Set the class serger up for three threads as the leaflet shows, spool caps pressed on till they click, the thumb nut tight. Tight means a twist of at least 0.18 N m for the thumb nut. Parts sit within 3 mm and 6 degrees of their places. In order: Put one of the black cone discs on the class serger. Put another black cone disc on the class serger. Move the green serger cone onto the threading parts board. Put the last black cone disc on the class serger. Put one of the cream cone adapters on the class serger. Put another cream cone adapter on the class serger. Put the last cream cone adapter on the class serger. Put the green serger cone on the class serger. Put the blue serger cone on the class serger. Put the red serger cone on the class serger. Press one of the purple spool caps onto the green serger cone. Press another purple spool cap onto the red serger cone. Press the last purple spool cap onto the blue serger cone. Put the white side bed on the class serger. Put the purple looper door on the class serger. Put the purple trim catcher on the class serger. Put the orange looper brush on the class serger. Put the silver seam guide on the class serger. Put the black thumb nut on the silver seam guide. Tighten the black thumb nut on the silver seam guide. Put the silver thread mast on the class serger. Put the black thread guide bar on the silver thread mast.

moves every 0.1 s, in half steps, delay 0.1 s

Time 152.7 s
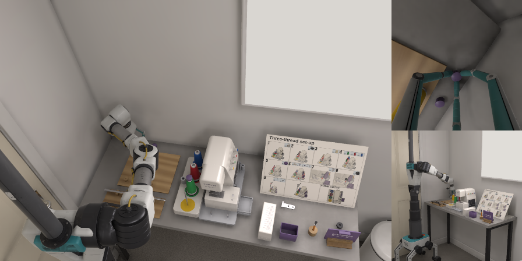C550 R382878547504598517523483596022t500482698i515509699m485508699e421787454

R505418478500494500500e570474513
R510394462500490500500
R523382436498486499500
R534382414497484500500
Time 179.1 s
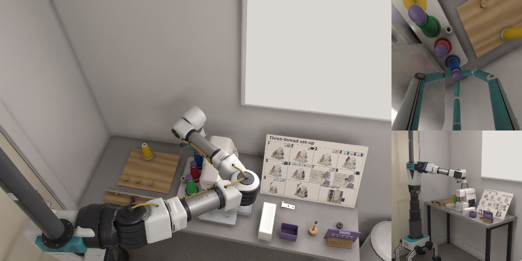C550 R468839502496598519471481594022t500484699i516510699m485509699e512767406

Rt500510497i485492495m514492495
Rt500512496i484491494m515491494
Rt500514496i482491493m517490494
hold
hold
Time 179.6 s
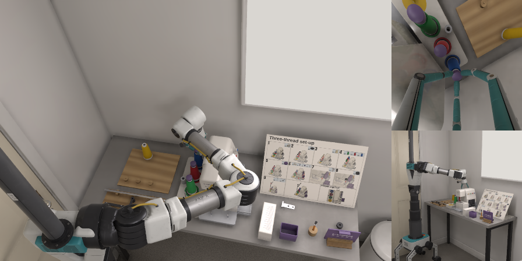C550 R468839502496598518471481594022t500484699i516509699m485508699e512767407

R499500502
R499504502
R499510502
R497514500
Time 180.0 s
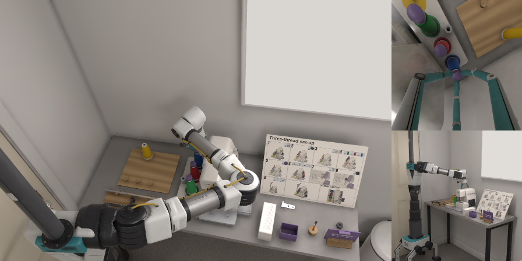C550 R468839502496598518471481594021t500483699i516509699m486508699e512767407

R500516500
hold
R499512502
hold
